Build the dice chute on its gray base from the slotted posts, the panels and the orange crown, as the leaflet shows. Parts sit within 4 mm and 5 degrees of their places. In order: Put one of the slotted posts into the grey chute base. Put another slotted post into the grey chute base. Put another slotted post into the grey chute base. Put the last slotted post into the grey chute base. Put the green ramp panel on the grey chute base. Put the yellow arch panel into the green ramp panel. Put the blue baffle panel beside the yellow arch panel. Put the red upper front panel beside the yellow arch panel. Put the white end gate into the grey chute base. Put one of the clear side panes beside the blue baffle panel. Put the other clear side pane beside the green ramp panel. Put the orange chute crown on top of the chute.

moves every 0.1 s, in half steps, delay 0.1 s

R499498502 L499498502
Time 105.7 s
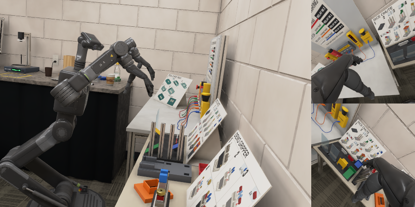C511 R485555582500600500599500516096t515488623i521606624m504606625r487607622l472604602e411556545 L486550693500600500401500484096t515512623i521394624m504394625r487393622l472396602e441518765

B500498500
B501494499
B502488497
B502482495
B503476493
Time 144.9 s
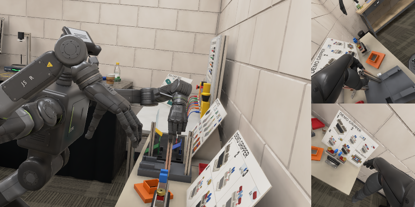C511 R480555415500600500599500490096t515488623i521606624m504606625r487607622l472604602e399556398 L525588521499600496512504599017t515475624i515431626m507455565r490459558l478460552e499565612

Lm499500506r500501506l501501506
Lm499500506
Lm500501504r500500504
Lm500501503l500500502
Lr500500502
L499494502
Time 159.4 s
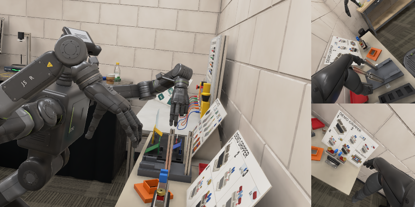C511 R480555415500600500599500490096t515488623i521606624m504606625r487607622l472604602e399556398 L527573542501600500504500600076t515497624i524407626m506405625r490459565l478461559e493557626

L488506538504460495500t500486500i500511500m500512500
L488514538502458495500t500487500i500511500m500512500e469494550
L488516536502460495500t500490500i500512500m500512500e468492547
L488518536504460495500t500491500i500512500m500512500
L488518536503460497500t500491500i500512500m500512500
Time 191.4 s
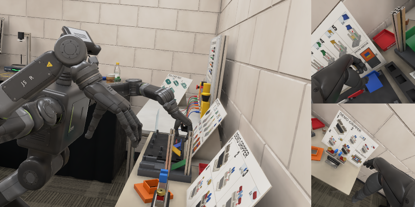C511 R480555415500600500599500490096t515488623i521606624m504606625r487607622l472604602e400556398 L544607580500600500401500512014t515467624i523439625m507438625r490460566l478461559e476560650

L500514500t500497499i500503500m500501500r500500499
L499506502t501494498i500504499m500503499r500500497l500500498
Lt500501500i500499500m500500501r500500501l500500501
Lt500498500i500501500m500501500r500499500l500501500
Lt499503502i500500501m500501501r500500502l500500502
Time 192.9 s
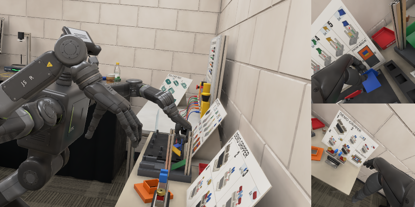C511 R480555415500600500599500490096t515488623i521606624m504606625r487607622l472604602e400556398 L544610580500600500401500512000t515460624i524446625m507446625r490460563l479461558e476560650

Lr500500497l501500498
Lr500500497l500500498
Lr500500497l500500498
hold
Lr500499497l500499498
L499492502
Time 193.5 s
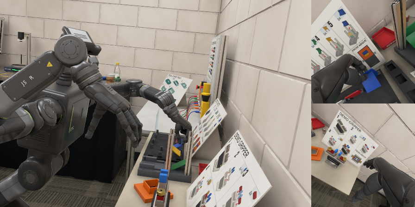C511 R480555415500600500599500490096t515488623i521606624m504606625r487607622l472604602e400556398 L544610580500600500401500512000t515460624i524447625m506446625r490460559l479460554e476560650

L499480502
L499458502r499499499l500499498
L499434502
L500416500
L498408499r500499499l500499499
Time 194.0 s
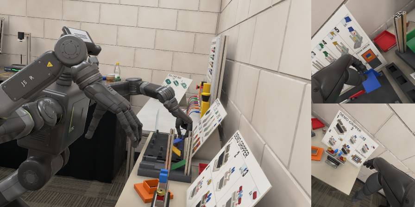C511 R480555415500600500599500490096t515488623i521606624m504606625r487607622l472604602e400556398 L544599580501600499401501512000t515460624i524447625m506446625r490459557l478459551e476556649

L497408497e503456488
L500406491
L501406474
L501412452
L502424431
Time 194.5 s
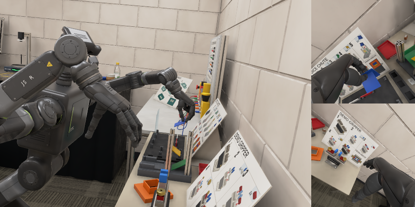C511 R480555415500600500599500490096t515488623i521606624m504606625r487607622l472604602e399556398 L544577575500600499401500512000t515460624i524447625m506446625r490458556l478458551e478546644

L505436415
L505444404e541458422
L505450399e537458416
L505450399499500497500e533458410
L505454399e527462409
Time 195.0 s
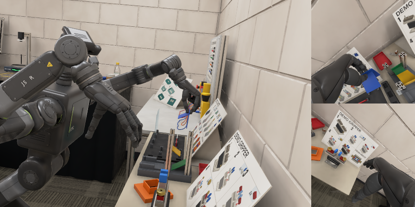C511 R480555415500600500599500490096t515488623i521606624m504606625r487607622l472604602e400556398 L546562549501600500401501512000t515460624i524447625m506446625r490458556l478458551e488536624

L504454406e520464410
L503460409
L502476426499500497500
L502500442
L500520465
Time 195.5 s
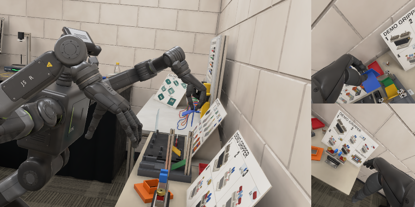C511 R480555415500600500599500490096t515488623i521606624m504606625r487607622l472604602e399556398 L547557529502600499401502512000t515460624i524447625m506446625r490458556l478458551e492530605

L499534482
L500532496
L497522501
L498510504
L497506503
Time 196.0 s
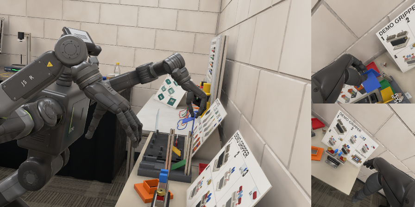C511 R480555415500600500599500490096t515488623i521606624m504606625r487607622l472604602e399556398 L547563528502600499401502512000t515460624i524447625m506446625r490458556l478458551e493533604

hold
L499500502
hold
hold
L497498503
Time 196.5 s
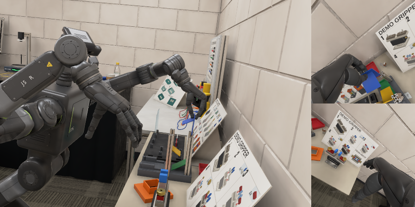C511 R480555415500600500599500490096t515488623i521606624m504606625r487607622l472604602e399556398 L547564528502600499401502512000t515460624i524447625m506446625r490458556l478458551e494534604

hold
Lt501490497i498506497r500499500
hold
hold
hold
L498496504
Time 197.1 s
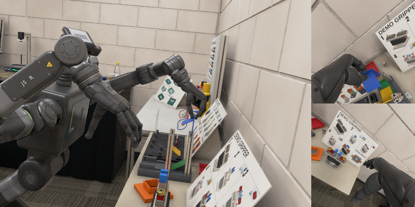C511 R480555415500600500599500490096t515488623i521606624m504606625r487607622l472604602e399556398 L547564528502600499401502512000t515460624i523447625m506446625r490457556l478458551e494534604

hold
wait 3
L495502502501498498500
L493506501502496496500
L493506501502498496500
L496504500
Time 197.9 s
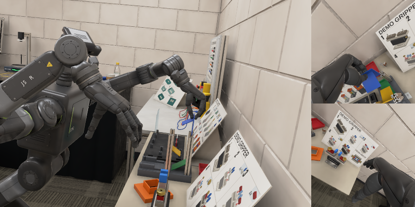C511 R480555415500600500599500490096t515488623i521606624m504606625r487607622l472604602e399556398 L546565528503600500401503510000t515460624i523447625m506446625r490457556l478458551e494534604

L497504501
L499506502
L498506504
L498504504
Le497494501
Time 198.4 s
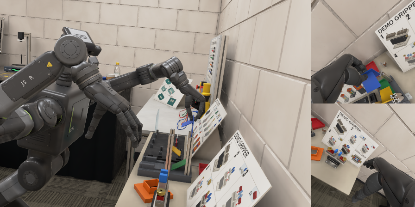C511 R480555415500600500599500490096t515488623i521606624m504606625r487607622l472604602e399556398 L546566528504600500401504511000t515460624i523447625m506446625r490457556l478458551e494534605

L497500501
hold
hold
hold
hold
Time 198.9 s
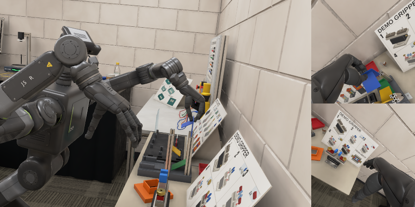C511 R480555415500600500599500490096t515488623i521606624m504606625r487607622l472604602e399556398 L546567528504600500401504511000t515460624i523447625m506446625r490457556l478458551e494534605

L498508504
L497522503
L497544503
L497560501
L499566502
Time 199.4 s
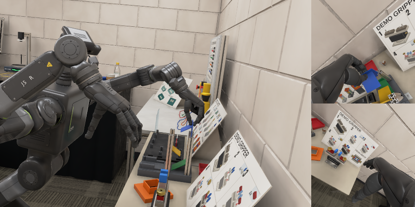C511 R480555415500600500599500490096t515488623i521606624m504606625r487607622l472604602e399556398 L546575528504600500401504511000t515460624i523447625m506446625r490457556l478458551e495537606

L497560501
L497544503e506512501
L497528503503500499500e502504496
L499510502
L497502501500500500500t501492498i499504499m500503499
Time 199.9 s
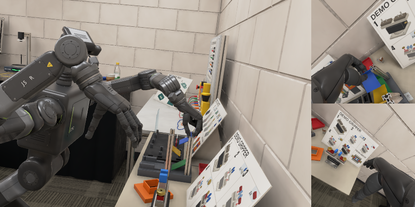C511 R480555415500600500599500490096t515488623i521606624m504606625r487607622l472604602e399556398 L546585528504600501401504511000t515460624i523447625m506446625r490457556l478458551e496541606

L499500502t500497499i500501499m500501499
Lt500501500i500499500m500499500
Lt500502500m500499500
Lt500502500i500498500m500498500
Lt500502500i500498500m500498500
Lt500505500i500495500m500495500r500501501l500501501
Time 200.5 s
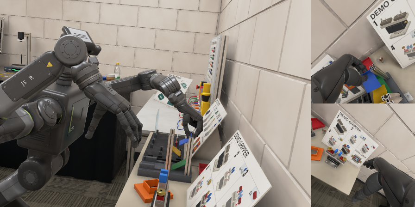C511 R480555415500600500599500490096t515488623i521606624m504606625r487607622l472604602e399556398 L546585528504600501401504511003t515463624i523445625m506444625r490457556l478458551e496541607

Lr500500503l501503503
Li500496500m500496500r500501504l501502506
Lr500503504l501501504
Lr500502505l500500502
Lr500501505l500500502
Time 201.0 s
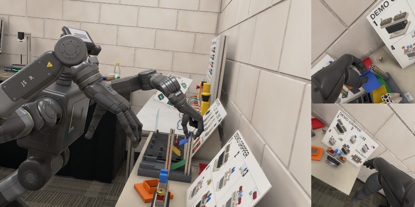C511 R480555415500600500599500490096t515488623i521606624m504606625r487607622l472604602e399556398 L546585528504600501401504511013t515467624i523439625m506439625r490460561l479460556e496541606

hold
Lr500500502
Lr500500501l500500502
Lr500500501
L497490503t500503500i500497500m500497500
L497478503l501500501
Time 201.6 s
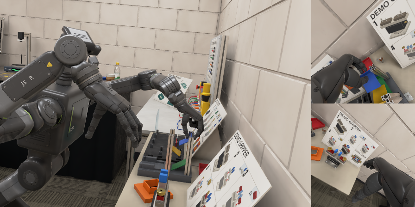C511 R480555415500600500599500490096t515488623i521606624m504606625r487607622l472604602e399556398 L546584528504600501401504511016t515469624i523438625m506437625r490460566l478460559e496541606

L498456505t500503500
L498436510
L498436525
L495458546
L493494571
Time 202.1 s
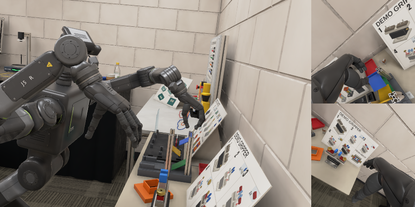C511 R480555415500600500599500490096t515488623i521606624m504606625r487607622l472604602e399556398 L546573533504600501401504511020t515471624i523436625m506436625r490460566l479460560e494537609

L492524593499500502500e477514582
L491544605
L489550609
L488552611499500502500
L490552612
